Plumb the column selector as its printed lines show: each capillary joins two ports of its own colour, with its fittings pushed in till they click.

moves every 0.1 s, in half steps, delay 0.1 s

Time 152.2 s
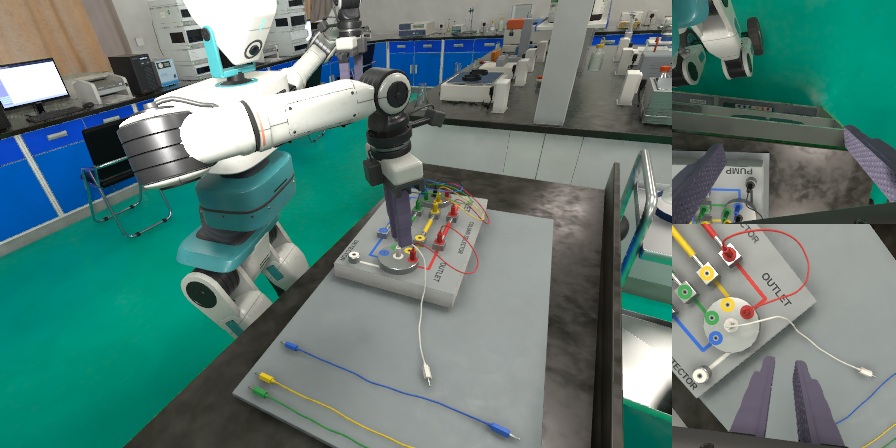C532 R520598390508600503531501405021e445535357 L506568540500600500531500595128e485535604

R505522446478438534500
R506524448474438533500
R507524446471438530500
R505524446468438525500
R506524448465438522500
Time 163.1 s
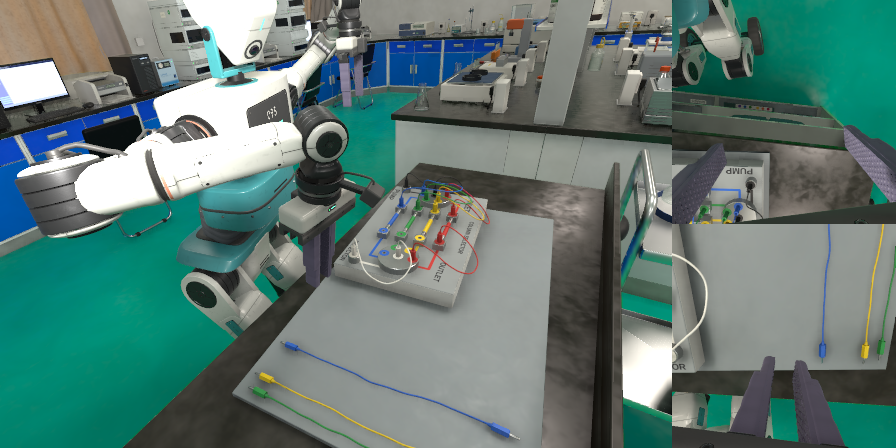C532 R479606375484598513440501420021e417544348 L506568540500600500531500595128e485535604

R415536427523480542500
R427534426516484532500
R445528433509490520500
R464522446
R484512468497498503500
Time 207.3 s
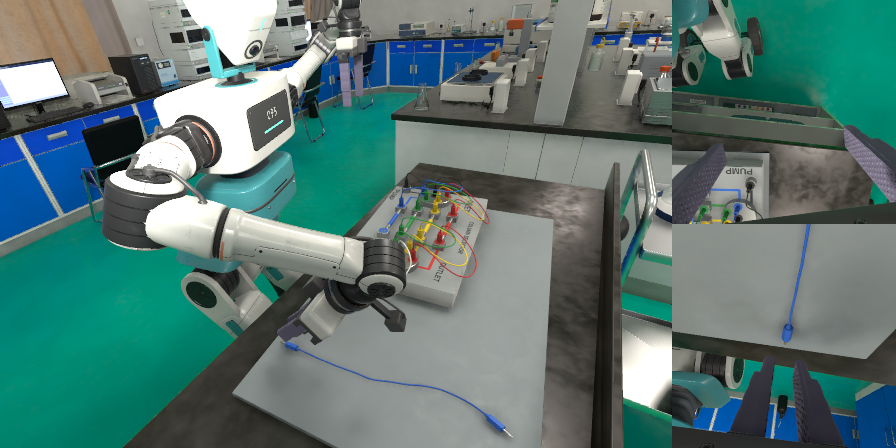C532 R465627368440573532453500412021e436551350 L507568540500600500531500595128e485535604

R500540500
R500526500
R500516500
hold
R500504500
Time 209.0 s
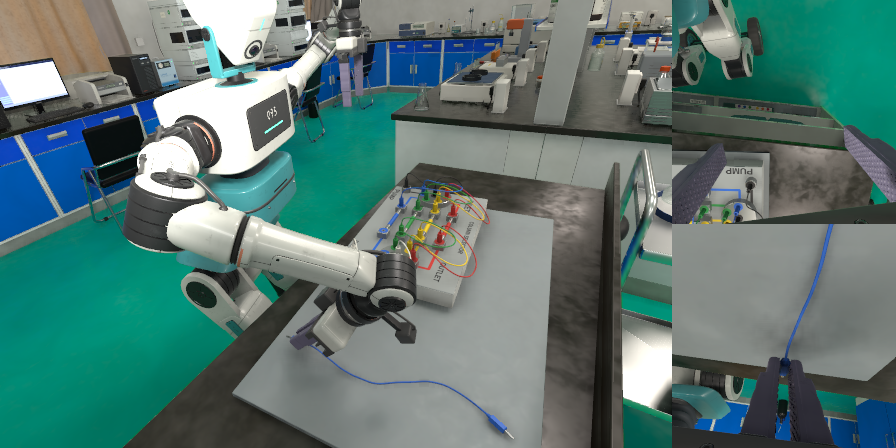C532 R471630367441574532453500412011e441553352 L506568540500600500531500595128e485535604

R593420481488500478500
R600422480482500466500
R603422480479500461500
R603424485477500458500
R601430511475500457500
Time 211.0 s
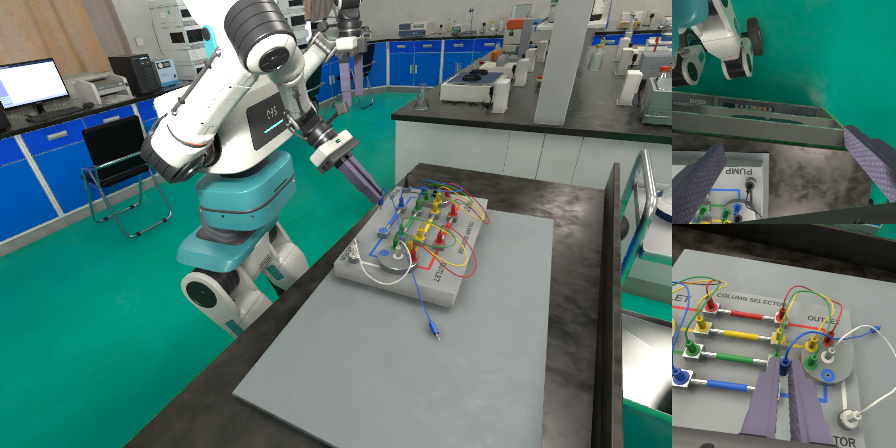C532 R515604442563569466453499412011e469510403 L507568541500600500531500595128e485535604

R506560497
R503544497
R501524499
hold
hold
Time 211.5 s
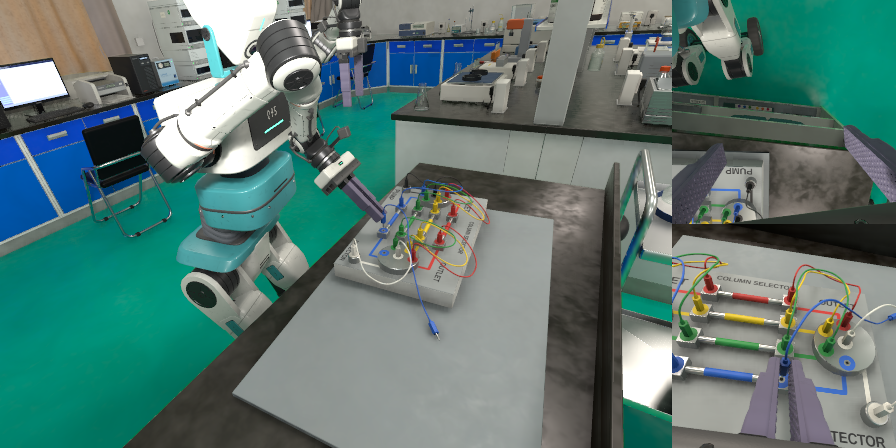C532 R517616443564569466453500412011e478519410 L507568541500600500531500595128e485535604

R500500500
R500502500e499496507
R500508500
R500512500
R500514500
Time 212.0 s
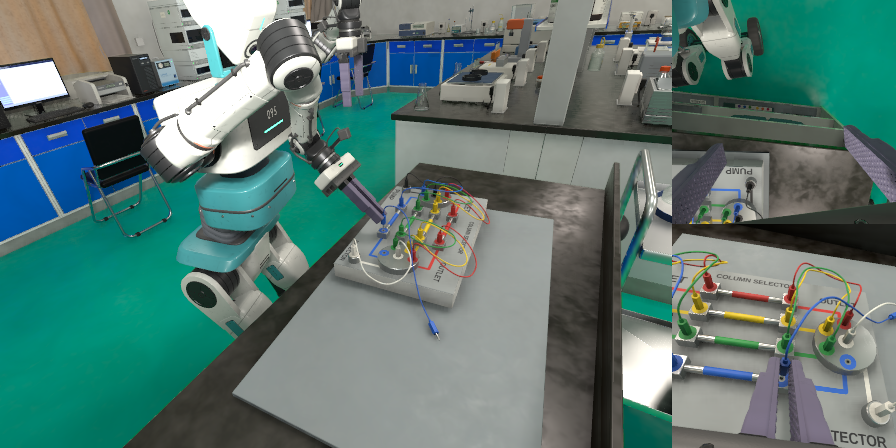C532 R516617443564569466453500412011e478519411 L506568541500600500531500595128e485535604

R500510500
R500508500
R499508499
hold
hold
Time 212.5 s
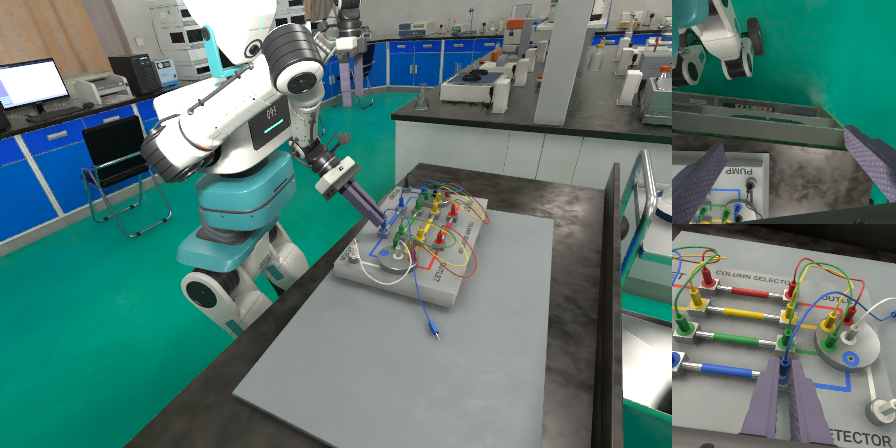C532 R517619443565568466453501412011e479521412 L506568541500600500531500595128e485535604

R499510499
R499516499500500503500
R499520499
R497522497500500506500
R496526496502500507500
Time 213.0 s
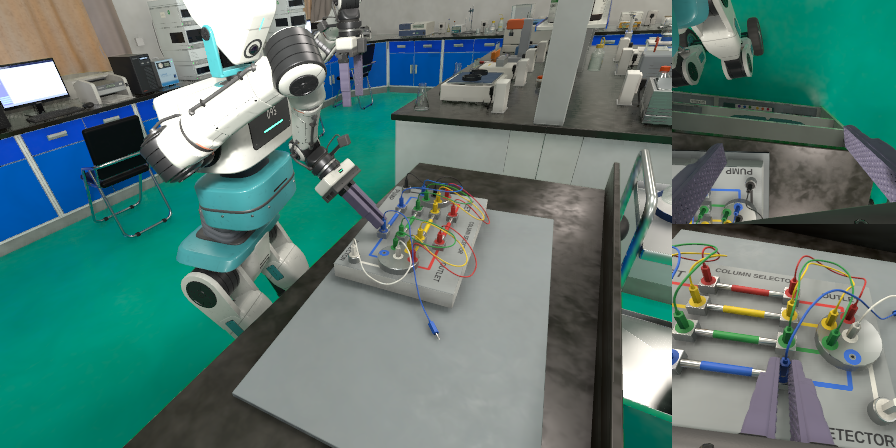C532 R517620443565568465453500412011e480522413 L506568541500600500531500595128e485535604

R496526496503500508500
R496522496
hold
hold
R497512497501502504500
R500502500500500503510
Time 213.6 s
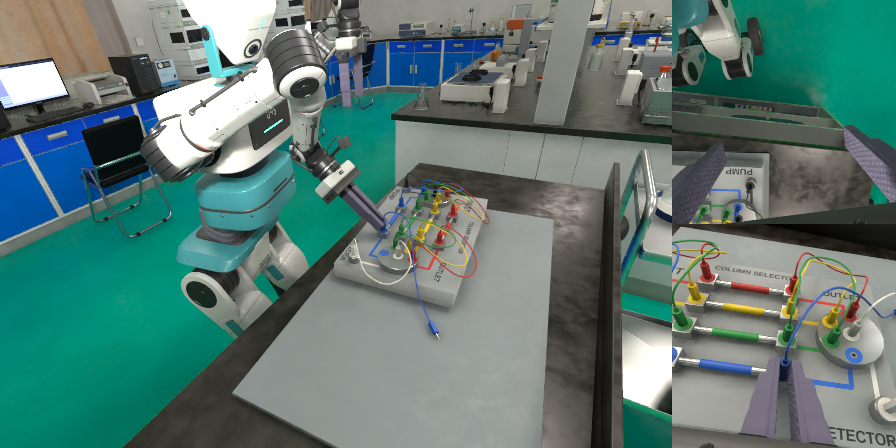C532 R517621443565568466453500412011e480523413 L506568541500600500531500595128e485535604

R500500500500500503500
hold
hold
hold
R500500500500500500500
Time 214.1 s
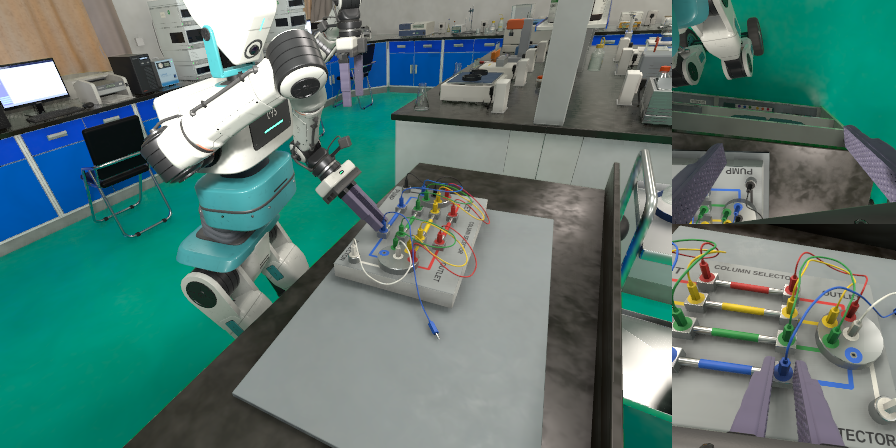C532 R517621443564568466453500412021e480523413 L507568540500600500531500595128e485535604

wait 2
R482478507e489480506
R465450516
R466418515501500504500
R476400499504500510500e440436442
R495410465512500522500e419446391
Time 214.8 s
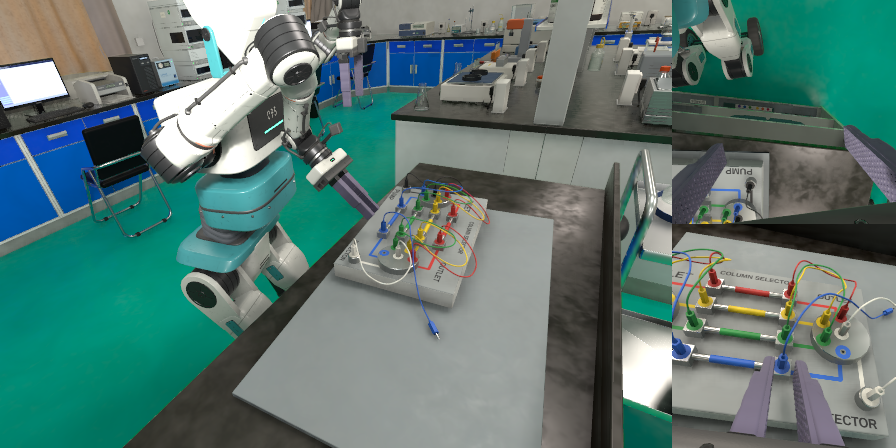C532 R511611445563569466453500412021e475516411 L506568541500600500531500595128e485535604

R513432435519500535500e412482352
R528458410525500543500
R535480398526500548500
R536494396522486549500
R532500403519466546500
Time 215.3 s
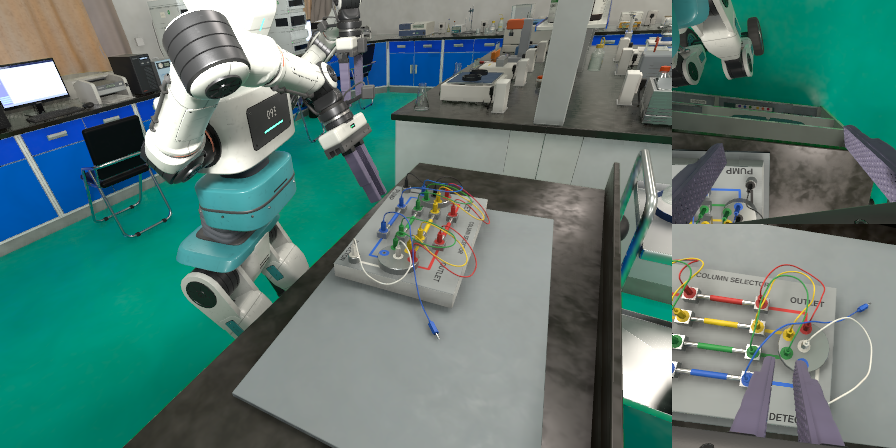C532 R516595424532593483453500411021e453519371 L506568540500600500531500595128e484535604

R525502422512446539500
R520502439506432531500
R519502449500426525500
R517506450498424526500e531514516
R516510452493424524500e540508528
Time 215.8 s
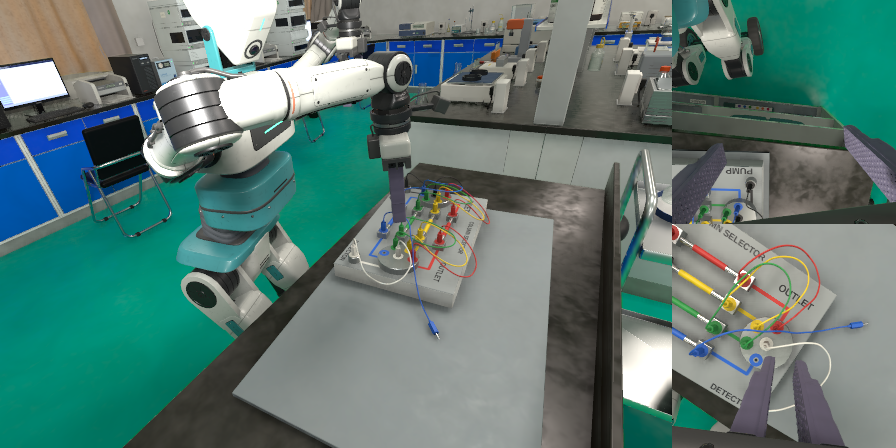C532 R522595406505600500501500400021e455529366 L506568540500600500531500595128e485535604

R516512452491424524500e542510532
R515516453486424523500e544512535
R516520454483426520500e540512533
R516524454481426517500e533510529
R516526457479424516500e523508522
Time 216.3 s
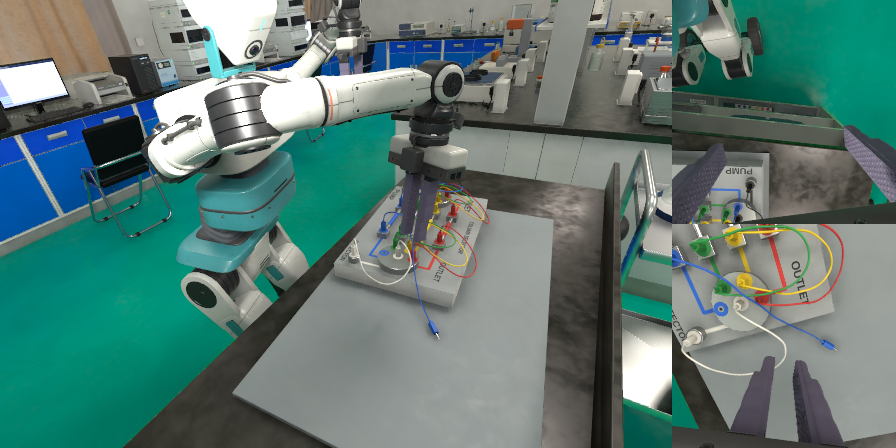C532 R526599394485598488565500424021e466532374 L507568540500600500531500595128e485535604

R515530459479424513500e513508510
R513534460478424509500e501504499
R513540460479426505500
R513544460482428502500
R513548460487446502500e480524466
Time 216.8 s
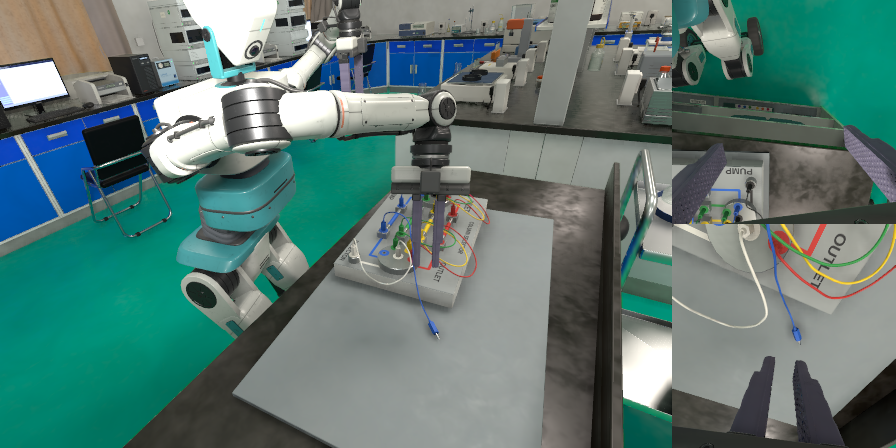C532 R530608382494591459599500486021e468534376 L507568541500600500531500595128e485535604

R513550463493470499500
R511534474499488499500
R504514490500496500500
hold
hold
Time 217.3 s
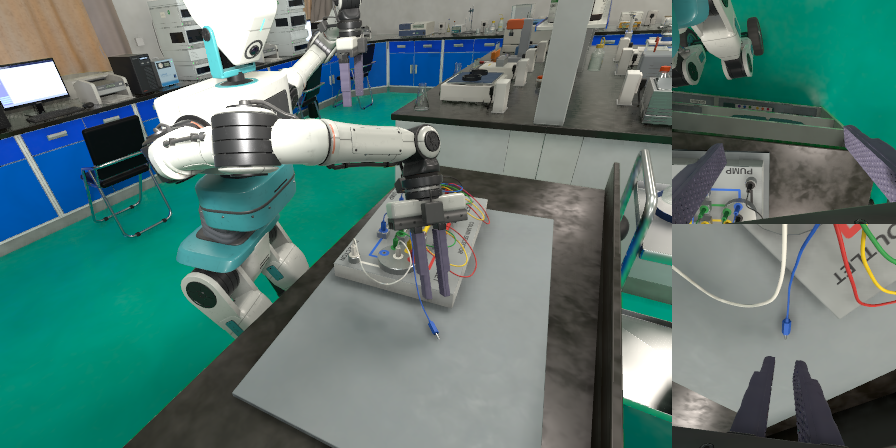C532 R533618374506588454599500514021e465539370 L507568540500600500531500595128e485535604

R500530500513496501500
R499560499523492502500
R497570497521492504500
R500560500516492504500
R500548503510496501500
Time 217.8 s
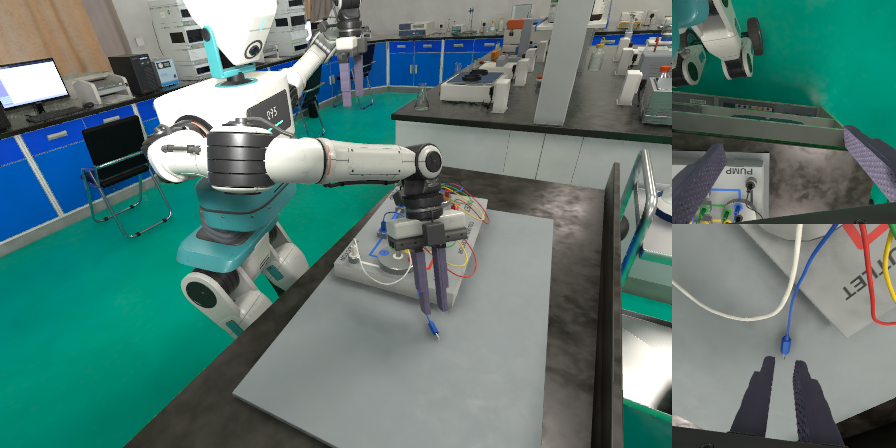C532 R532628374506593465598500518021e463544367 L506568540500600500531500595128e485535604

R499538501
R499526499
R500516500
hold
hold
